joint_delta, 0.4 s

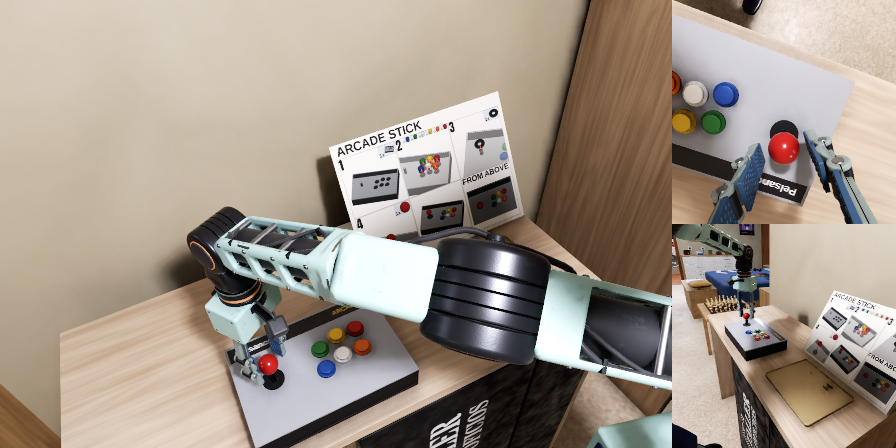R joints -79 66 -43 57 41 71 172, 356 566 116, -1 -1 -100, -76 66 0, 50. Torso joints 344. Base. Camera -114 461 817, 74 -6 -67, -17 -98 -10

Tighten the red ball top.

R488470469500504540497500 B500500500
